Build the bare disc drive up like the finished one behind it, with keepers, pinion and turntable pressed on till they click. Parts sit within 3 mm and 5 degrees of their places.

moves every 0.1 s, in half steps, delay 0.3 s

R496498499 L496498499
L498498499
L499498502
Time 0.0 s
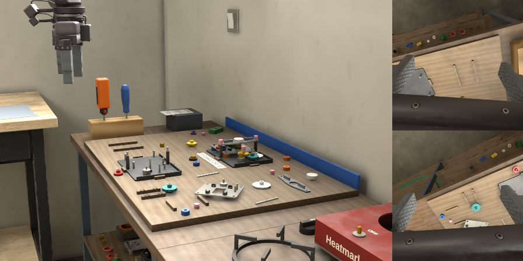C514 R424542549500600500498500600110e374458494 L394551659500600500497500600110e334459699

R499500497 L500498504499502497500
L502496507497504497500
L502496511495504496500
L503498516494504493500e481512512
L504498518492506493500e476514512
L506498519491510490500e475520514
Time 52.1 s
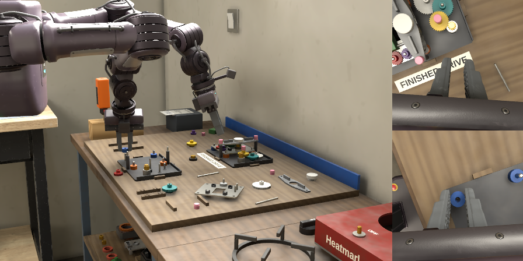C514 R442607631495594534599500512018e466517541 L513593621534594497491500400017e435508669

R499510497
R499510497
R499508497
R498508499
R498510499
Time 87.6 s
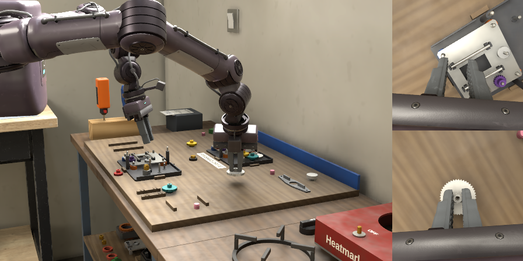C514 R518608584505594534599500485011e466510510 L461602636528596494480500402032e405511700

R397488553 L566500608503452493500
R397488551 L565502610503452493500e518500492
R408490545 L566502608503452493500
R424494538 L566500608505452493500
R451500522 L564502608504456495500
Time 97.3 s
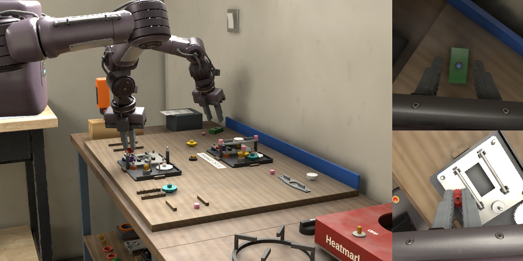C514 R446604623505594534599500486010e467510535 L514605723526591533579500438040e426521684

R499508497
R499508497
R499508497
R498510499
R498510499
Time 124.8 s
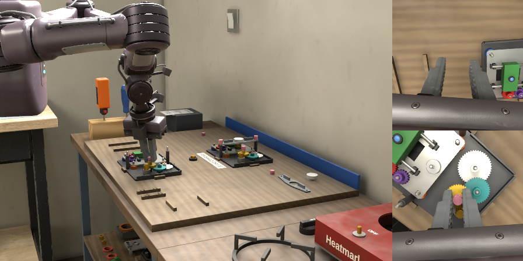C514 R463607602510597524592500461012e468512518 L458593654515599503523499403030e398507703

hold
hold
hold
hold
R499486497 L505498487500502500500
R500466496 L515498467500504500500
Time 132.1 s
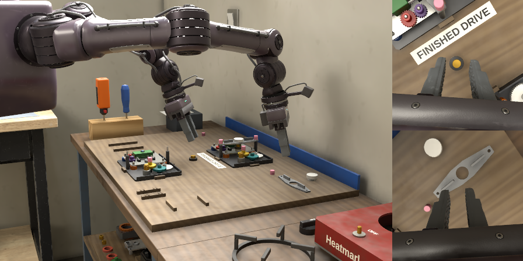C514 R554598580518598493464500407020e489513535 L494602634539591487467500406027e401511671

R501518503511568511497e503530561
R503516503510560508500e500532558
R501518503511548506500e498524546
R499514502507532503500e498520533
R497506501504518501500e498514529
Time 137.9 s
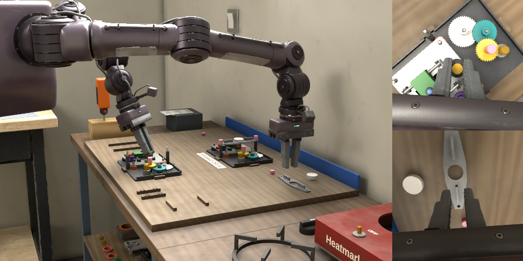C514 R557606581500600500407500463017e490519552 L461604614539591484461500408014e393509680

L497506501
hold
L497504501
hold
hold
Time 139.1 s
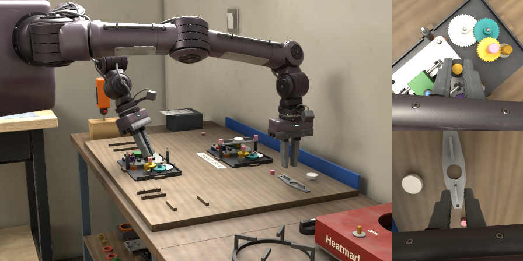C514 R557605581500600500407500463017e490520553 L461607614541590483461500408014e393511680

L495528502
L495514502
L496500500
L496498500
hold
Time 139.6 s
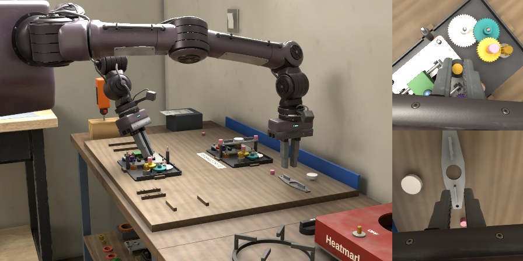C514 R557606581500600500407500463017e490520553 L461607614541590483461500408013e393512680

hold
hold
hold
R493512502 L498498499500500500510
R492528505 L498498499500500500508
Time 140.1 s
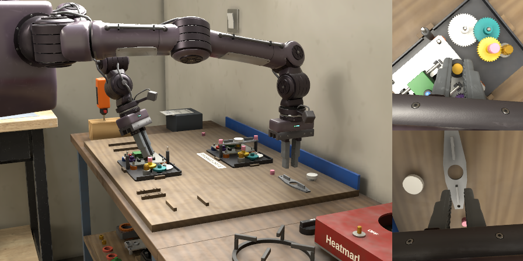C514 R557606581500600500407500463017e490519552 L461607614539591483461500408013e394511680

R492536505
R494534504500500500484
R494526500 L497498501
R494514500
hold
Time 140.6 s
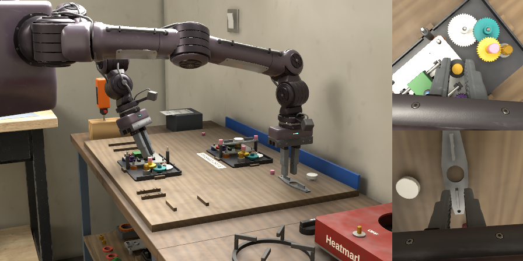C514 R557613582499600500407499463017e489524556 L461607614539591483461500408021e394511680

R492500499
L498498499
hold
L497498501
hold
R490498498 L497496501
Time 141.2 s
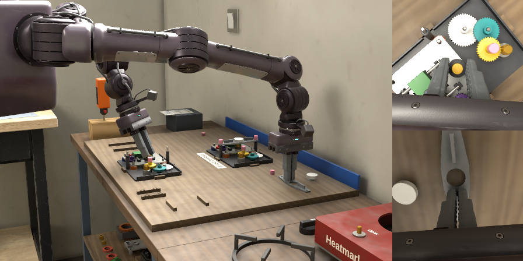C514 R557615582500600500407500463003e489526558 L461607614539591483461500408021e394511680

R489480500 L499484504
R482462502500498500500 L502472511
R457456505500490500500 L513478535501496498500
R431460513500480500500 L521490557499494497500
R412468523501470498500 L531498578499490497500
R396478531500460500500e494474442 L539502596500486496500e474500522
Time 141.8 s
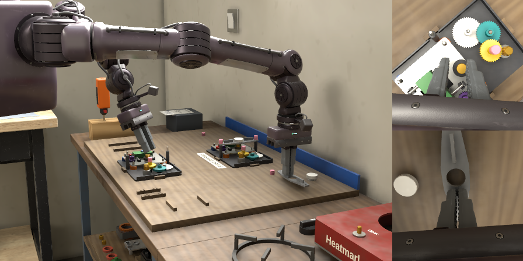C514 R553609583500600500408500460003e490520548 L463603618540590484462500408021e392509682

R385484534499452502500e493470461 L543502608498484495504
R376486534499446502500e493476472 L545500613498482493500
R374488534499442502500e494478481 L548502612498480493500
R377488533499438502500e497480492 L548502612498478493500
R377486533499436502500e499484508 L546502611499478491500
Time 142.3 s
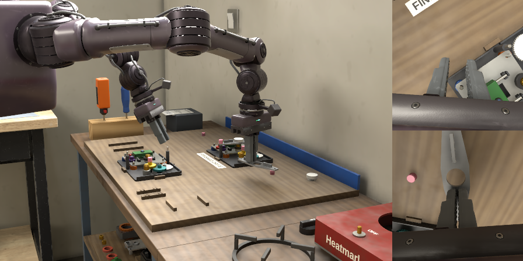C514 R525603591501600500431501428003e488512530 L474603645545588488475500403021e384509688

R377486533499434502500e501488513 L547502614499478491500
R376486534499436502500e504490523 L547502614500478494500
R376486534499438502500e505484538 L548500612501478492500
R378486535499442502500e503466555 L546502611501480492500
R378486535499448502500e501466566 L543502608500484494500
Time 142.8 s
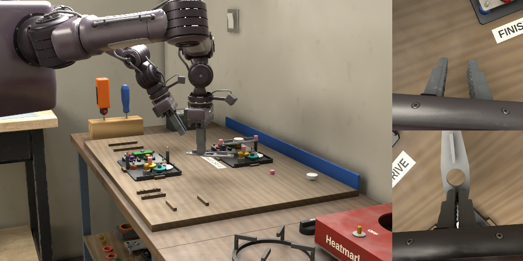C514 R495600600501600500479500402003e488509529 L487604673552585496493500400025e383513690

R385488532500456500500e500478568 L537500600500486494500
R398490528500466500500e498484568 L533500583501490496500
R422494520499476502500 L525500559501492498500
R453500510501488503500 L515498533
R477506504501496503500 L504496517501498498500
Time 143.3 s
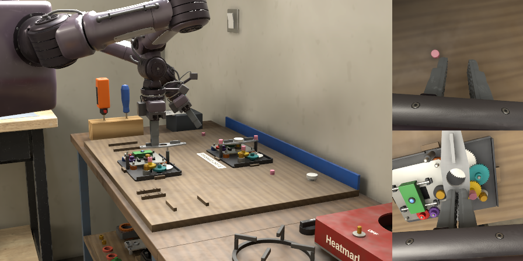C514 R460597610501600500531499405003e488501547 L500605705556583505510500401025e391522683

R491508501500498500500 L499498504
R498508499
R500506500
hold
hold
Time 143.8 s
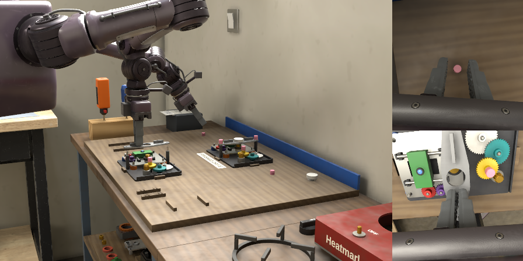C514 R454598611500600500537500407003e488501552 L503605711557582507512500401025e395524680

hold
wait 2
R500500500 L495496496
R502500501
hold
hold
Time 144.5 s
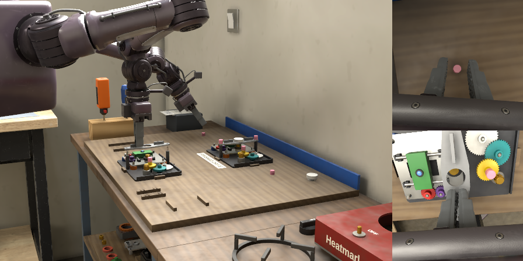C514 R455599611500600500537500407003e488502552 L503605710557582507512500401025e394524680

R498498499
hold
R497500501
R497504503500498500500
R494506504
R495508502
R497508501
R498508499
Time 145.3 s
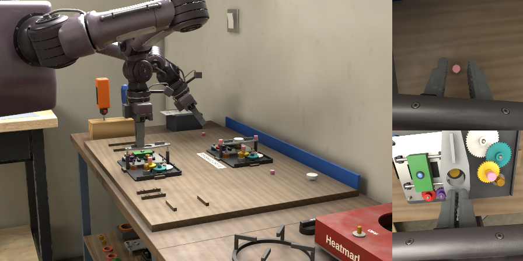C514 R455599612500600500537500407003e488502553 L503605710557582507512500401025e394524680

R498510499
R498510499
R498508499
R498508499
R498506499
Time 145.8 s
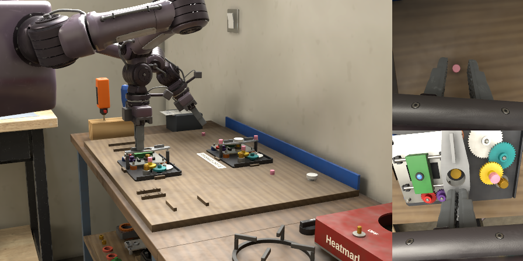C514 R455602612500600499537500407003e488504554 L503605710557582507512500401025e394524680

hold
hold
R498500499500500500510 L498512499
L499528497502500501500
R498498499 L499534497
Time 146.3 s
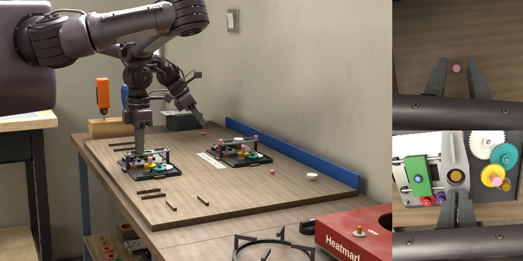C514 R455604612500600500537500407003e488504554 L503605710557582507512500401025e394524680

L496534499501500498475
L496526499
L494514500
L494504498
hold
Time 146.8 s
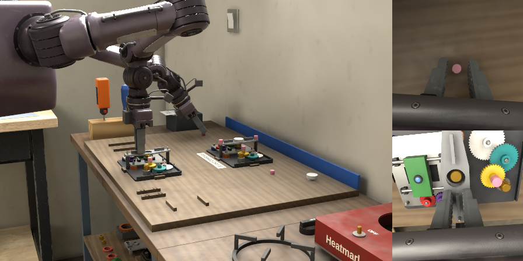C514 R455604612500600500537500407013e488504554 L504614710557582507512500401025e397531676

R498498499
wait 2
R503484499 L492484493
R512470496501500498500 L487468484
R540476490501502496500 L473468464500502500500
R568492483501504496500 L459476438500504500500e451476550
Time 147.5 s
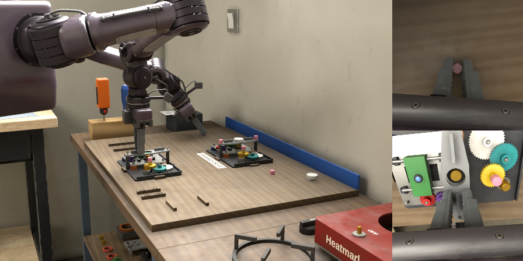C514 R455603612500600500537500407013e488504554 L503614710557582507512500401012e396530677

R594502478502506494500 L450480417500504500500
R612504474503506493529e499504446 L442480403500506500500
R622504471504506491500e496500447 L438484393499508502500
R622504471504508489500 L438484393499510502500
R621504473505510487500 L438486393500510500500
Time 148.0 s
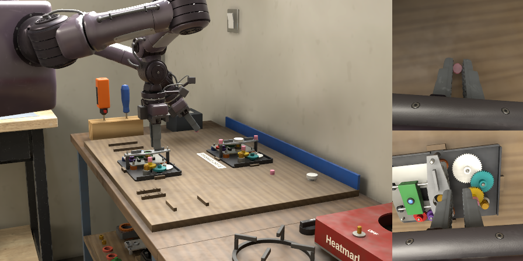C514 R473600608503600501534500406013e488503540 L494607695558582506510501401012e382521691

R621504475503510486500 L437486395500510500500
R621504473503510486500 L438486393497510501500
R621502473503510486500e502520488 L439486396497510501500e496488499
R621502473503510486500 L439486396500510500500e503484497
R621504473503508486500e505522508 L437484395500510500500
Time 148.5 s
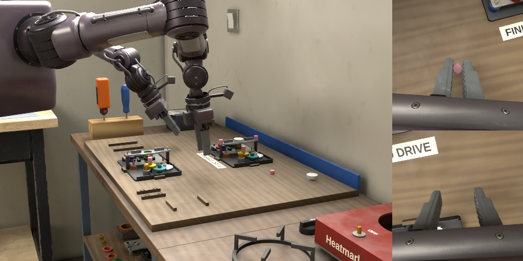C514 R508601600514599504526500404042e487506529 L477603666558582502501501400012e374518696

R621502475503508486500e506522513 L437484395500508500500
R619502474503510486500 L437484395500508500500
R618502476502508488500 L437486395499508502500
R615502477502506490500 L438486398499508502500
R603502481502506490500 L444486406500506500500
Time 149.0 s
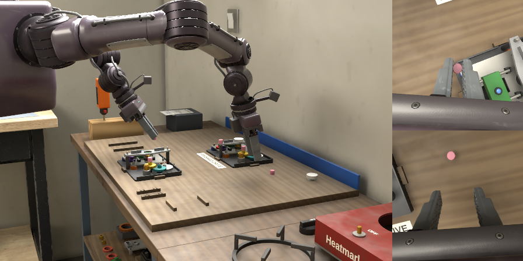C514 R539603593525597505519500402042e488510529 L462599639558582497493501400012e375515695

R583500484501504492500 L451488420500504500500
R557498490 L465496446
R533498497 L481504471500502500500
R513498500501502498500 L490508488
L494508498
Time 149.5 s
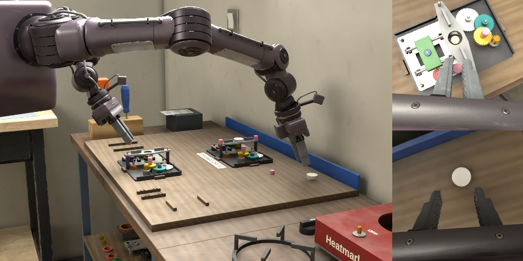C514 R570604586533594504512500401042e490514540 L447596613557582493487501401012e388515686

R496496500501500498500 L496506499
L498504499
hold
hold
hold
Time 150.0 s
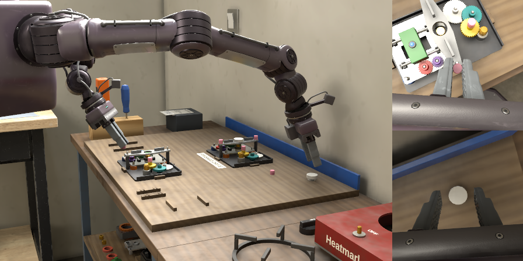C514 R575604585534594504512500401042e490516544 L444598609557582493486501401012e391517684

hold
hold
R493496502 L497500501
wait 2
R496498499
hold
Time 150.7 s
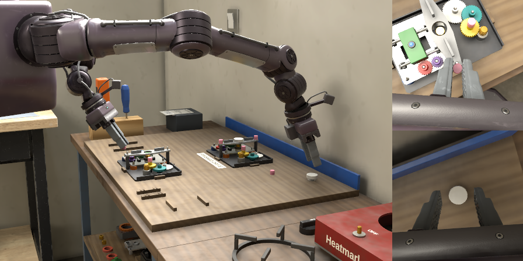C514 R574604585534594504512500401042e490516543 L444598609557582493486501401012e390517684

L500498500
L503500499
L504502500
L504502500
L504500500
L503500499
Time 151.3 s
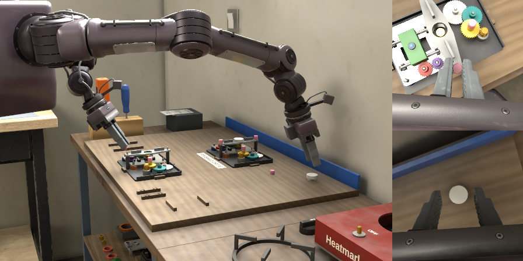C514 R574604585534594504512500401042e490516543 L445599609557582493486501401012e391517684

L501500498
L498502499
L498504499e501496498
L498504499
L498504499
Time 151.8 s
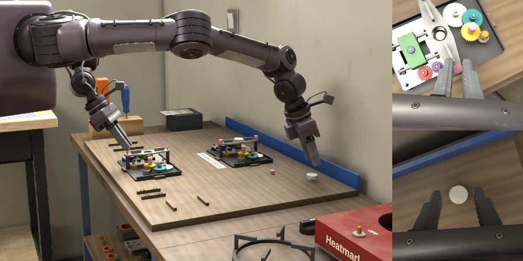C514 R574604585534594504512500401042e490516543 L447599609557582493486501401012e391517683

L496506500
L497508501
L498506499
L497506501
hold
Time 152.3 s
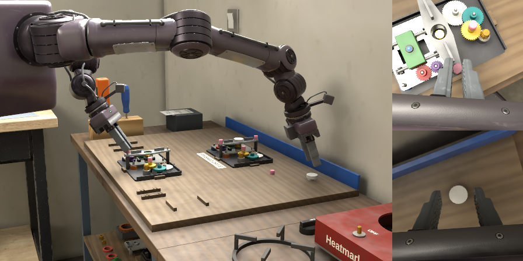C514 R574604585534594504512500401042e490516543 L447601609557582493486501401012e391517683

hold
L496512500
L496520500
L494524500
L493528502
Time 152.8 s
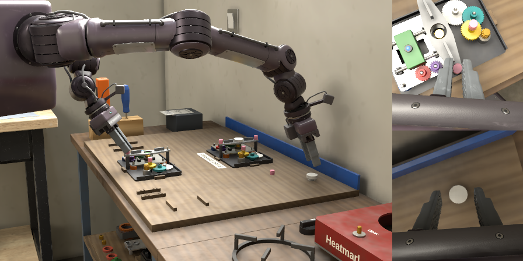C514 R574604585534594504512500401042e490516543 L447602609557582492486501401012e391518683

L493530502
L493530502
hold
L493522502
L496510500
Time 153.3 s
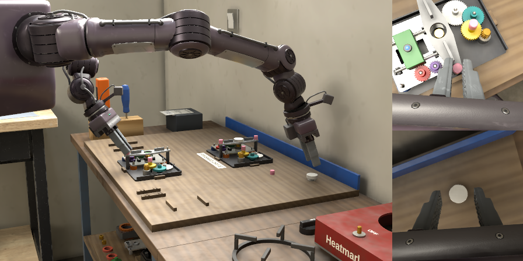C514 R574604585534594504512500401042e490516544 L447603609559580492486501401012e391519684

L496496500
L497494501
hold
hold
hold
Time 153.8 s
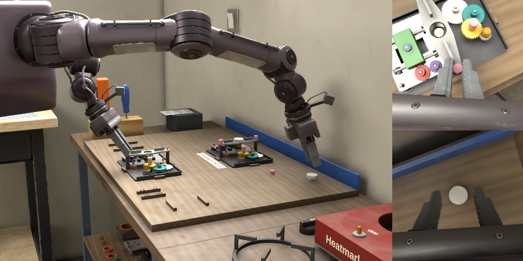C514 R575604585534594504512500401042e490516544 L447603609557582492486500401011e391519683

R496512499 L496496499500500500510
R496526499 L496496499500500500508
R496534500
R494534500500500500460
R494524500500500500460
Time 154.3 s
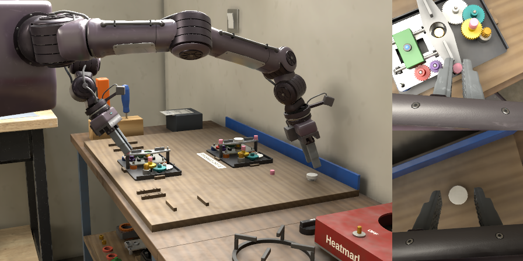C514 R574606585534594504512500401042e490516544 L447602609557582492486500401012e391518683

R496514499500500500460
hold
L497498501
R496496500500500500471
hold
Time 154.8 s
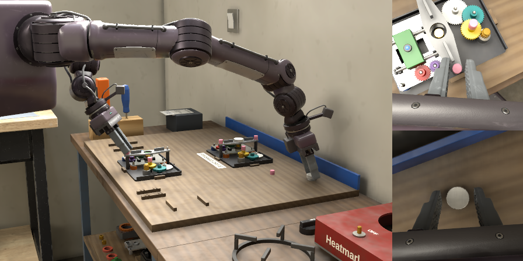C514 R574613585534594504512500401029e490521546 L447602609557582492486500401020e391518683

hold
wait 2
R491480501 L497480503
R482464502 L498460512500498500500
R452464510 L500460540501492503500
R416474520 L504470574502486507511
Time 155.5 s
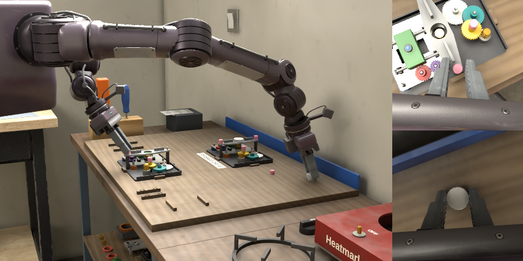C514 R574613585533594504512500401028e490521546 L447602609557582492486500401020e391518683

R395480524e493476450 L508482603500478511500
R384482529e492482459 L508492621499470515500
R379484531e492486469 L508496625498468516500
R378484529 L508498625497466518500
R378484529 L507498622498468516500
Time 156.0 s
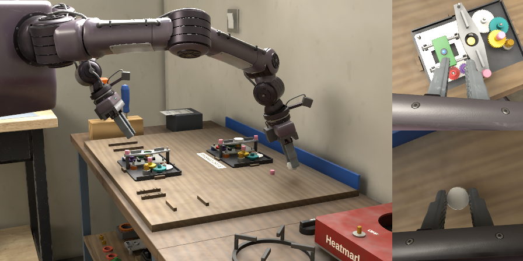C514 R558606589534594504512500401028e489514533 L448594624553585499497501400027e382512690

R380484530 L508496616499470515500
R380484530 L505496600498476512500e480488507
R378484529 L504496581497484507500
R377484531 L503496555499490504500
R377484531e506472562 L500498534
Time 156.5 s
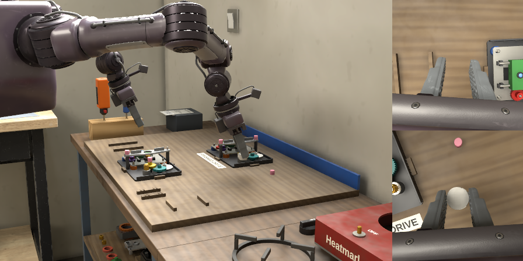C514 R522601599534594504512500401028e487511527 L451593661536593511530500405031e369509697

R379482531e501450582 L499498515
R379482531e491434597
R378484529e482438604
R382486528e472442609
R396492525e466452602
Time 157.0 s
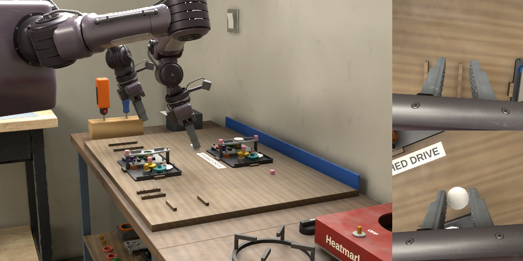C514 R489597608534594504512500401028e488500544 L452593672532594512536500407031e367508698

R418498518e461464586
R449512511500500500500e476486559
R477524504e492508533
R494522500
R499512497
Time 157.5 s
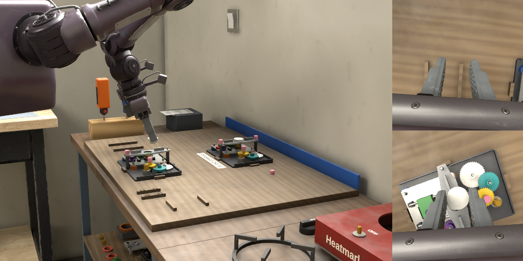C514 R462595614534594504512500401028e479488569 L452593673532594512536500407031e367508698

R498506499
R498502499
hold
hold
hold
